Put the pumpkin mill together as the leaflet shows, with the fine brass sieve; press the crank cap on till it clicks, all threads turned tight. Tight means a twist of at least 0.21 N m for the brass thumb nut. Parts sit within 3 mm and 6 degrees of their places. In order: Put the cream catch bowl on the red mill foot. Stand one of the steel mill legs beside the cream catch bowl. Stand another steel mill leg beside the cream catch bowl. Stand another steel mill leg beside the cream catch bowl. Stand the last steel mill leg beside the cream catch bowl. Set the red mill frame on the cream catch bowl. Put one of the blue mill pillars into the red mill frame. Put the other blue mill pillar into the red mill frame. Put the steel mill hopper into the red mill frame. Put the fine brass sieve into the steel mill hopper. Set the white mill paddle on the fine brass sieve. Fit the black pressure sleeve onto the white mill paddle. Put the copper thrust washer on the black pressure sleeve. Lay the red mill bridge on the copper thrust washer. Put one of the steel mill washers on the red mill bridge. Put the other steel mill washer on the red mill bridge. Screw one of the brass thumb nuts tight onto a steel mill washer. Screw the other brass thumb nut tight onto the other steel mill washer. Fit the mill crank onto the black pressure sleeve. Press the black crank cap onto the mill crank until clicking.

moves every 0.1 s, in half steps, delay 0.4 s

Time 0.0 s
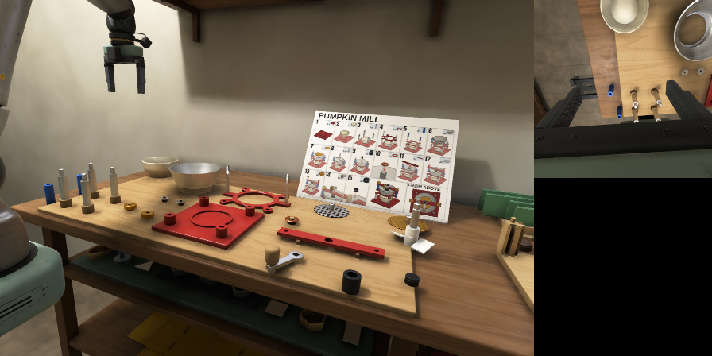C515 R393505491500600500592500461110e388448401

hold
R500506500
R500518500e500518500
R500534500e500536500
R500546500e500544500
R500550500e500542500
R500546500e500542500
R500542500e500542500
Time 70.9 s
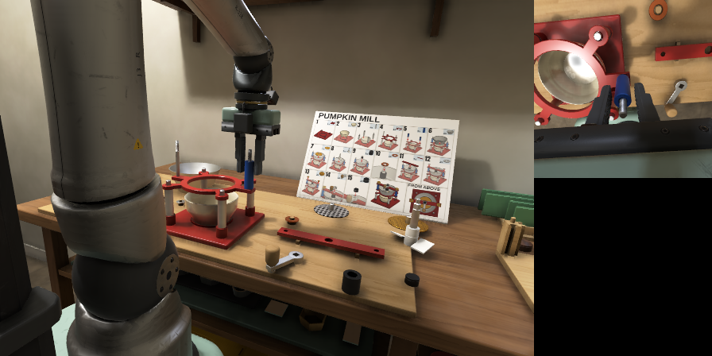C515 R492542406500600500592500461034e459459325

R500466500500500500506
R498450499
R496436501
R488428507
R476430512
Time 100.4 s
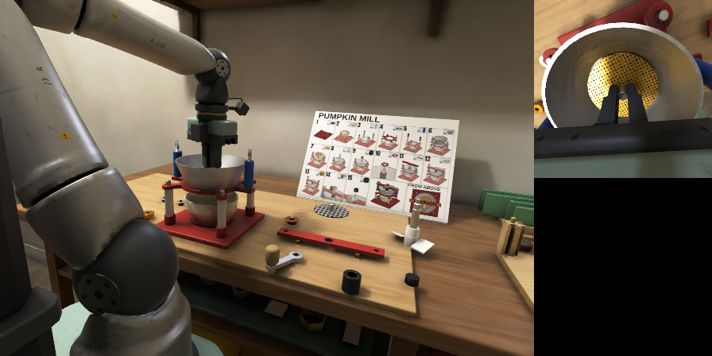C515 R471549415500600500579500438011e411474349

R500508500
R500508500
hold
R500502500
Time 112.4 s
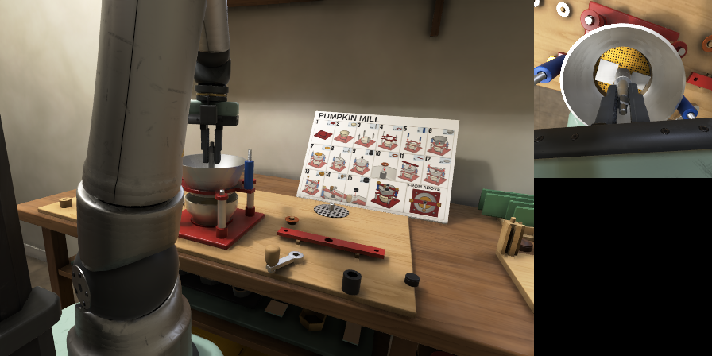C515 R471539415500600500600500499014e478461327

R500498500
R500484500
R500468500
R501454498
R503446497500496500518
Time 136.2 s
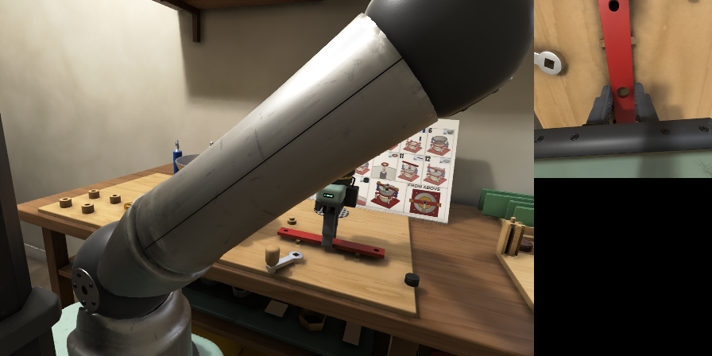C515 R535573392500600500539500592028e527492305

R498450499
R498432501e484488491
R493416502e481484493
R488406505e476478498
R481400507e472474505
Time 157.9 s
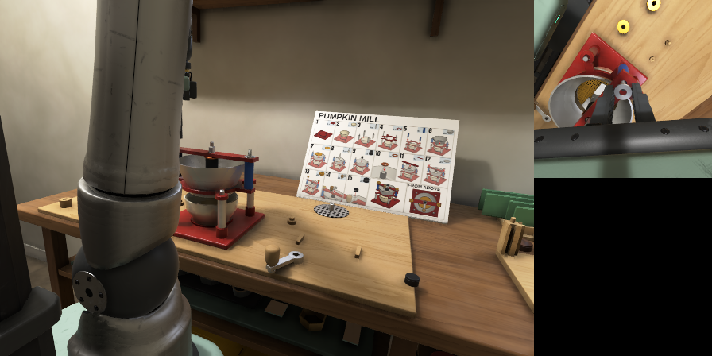C515 R449528424500600500463500593022e471460336

R500510500
R500510500
R500508500
R500508500
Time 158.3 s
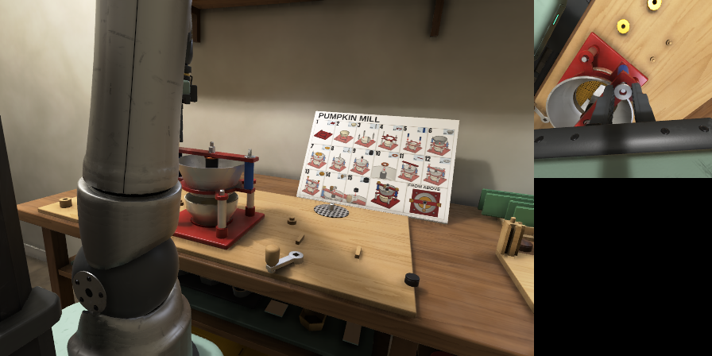C515 R450530424500600501463500593022e471460337

R500510500
R500510500
hold
hold
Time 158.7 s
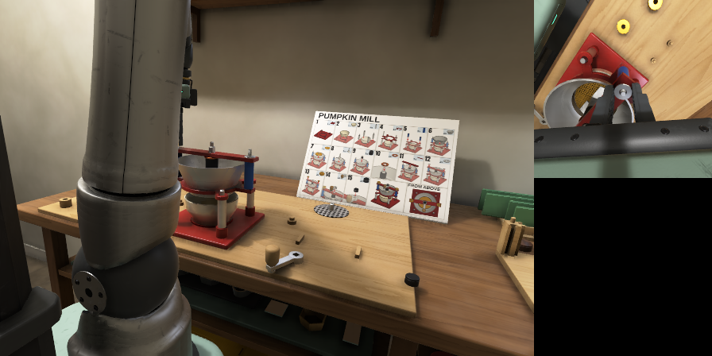C515 R449532424500600501463500593022e470460337

hold
R500500500500500500516
hold
hold
hold
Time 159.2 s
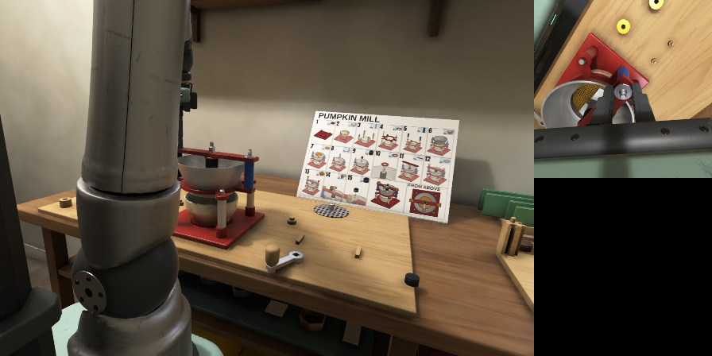C515 R449533424500600501463500593022e470459337

R500496500500498500500
R496486499500494500500
R489478495500488500511e515502498
R478482488500480500500e519502497
R467496483500474500500e517502498
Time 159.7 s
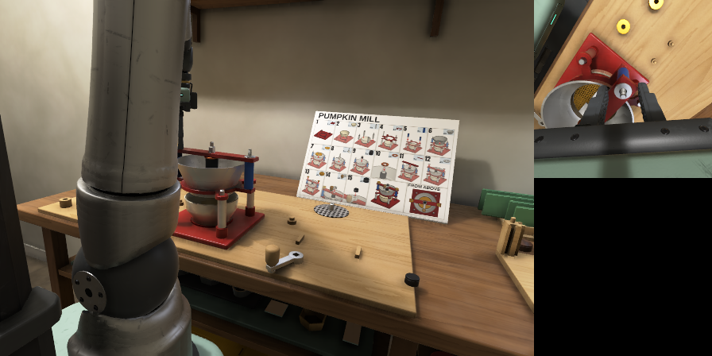C515 R449533424500600500463500593038e470459337

R458516480500470500500
R451538481500468500500
R454560485500468500500
R460576493500470500500
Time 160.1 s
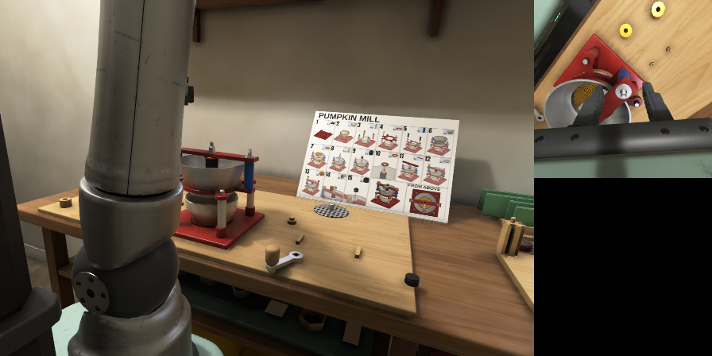C515 R447530423500600501454499589049e472460336

R471586500500470500500
R481588503500470500500
R489580503500470500500
R495568503500470500500
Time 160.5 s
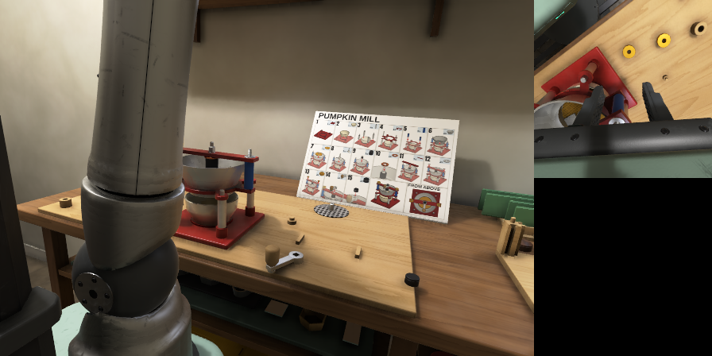C515 R437538419500600501434500575049e472460337

R498556501500470500500
R499544502500474500500
R500532500501480502500
R500522500499488502500
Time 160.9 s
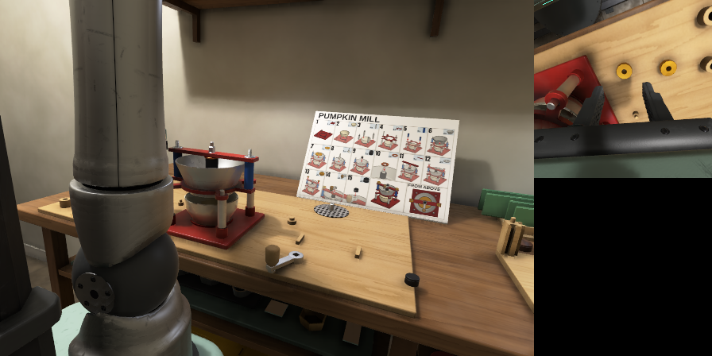C515 R432556419501600500419500558049e458459341

R500510500500496500500
hold
hold
hold
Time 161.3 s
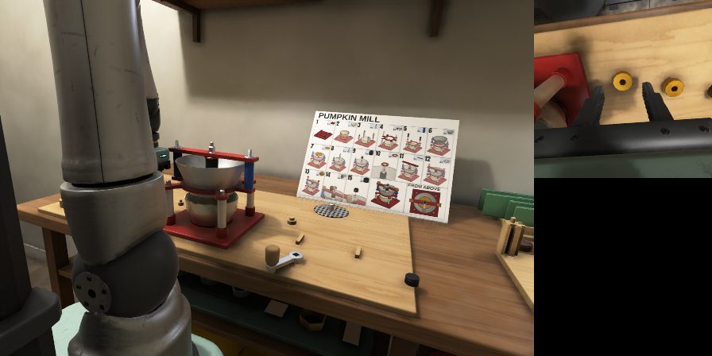C515 R432567419500600500409500541049e449460344

R500510500e485502502
R500520500e476504506
R500524500e477504508
R502522499500498500500e481504507
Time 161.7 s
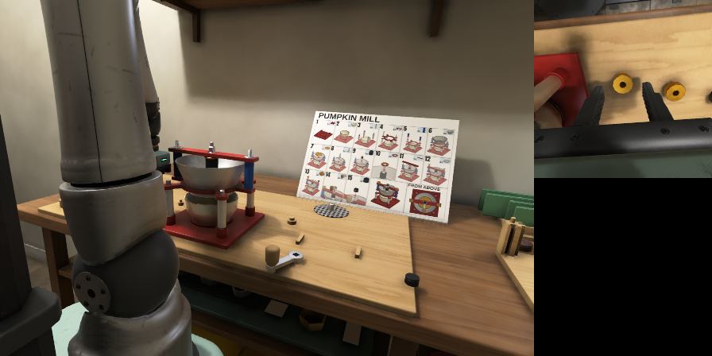C515 R432568419500600500408500539049e448460345

R500518500
R498512499
R500506500
R500502500
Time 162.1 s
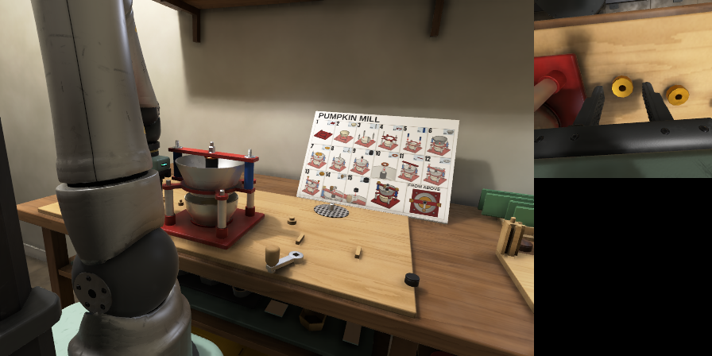C515 R432571419500600500408500539049e444461346

hold
R500500500500500500460
R500500500500500500460
R500500500500500500468
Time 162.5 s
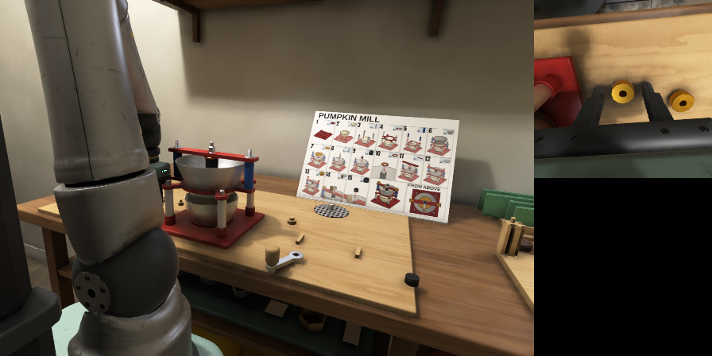C515 R432574419500600500408500539049e442462347

hold
R500498500
R500484500500504500500
R501468498500510500500
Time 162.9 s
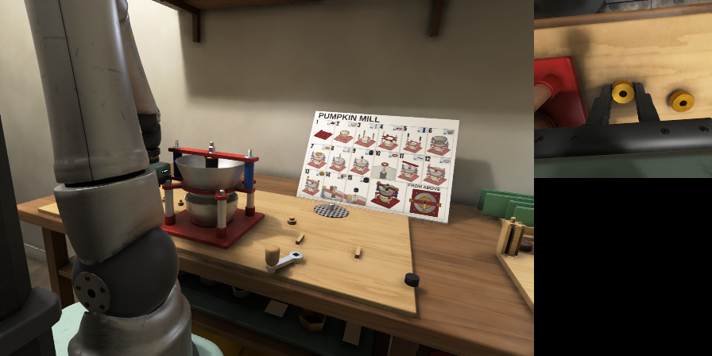C515 R432574419500600500408500539029e442462347

R501450496500512500500
R500434494500512500500
R504418485500512500500
R510408478500514500500
R522406473499514502500
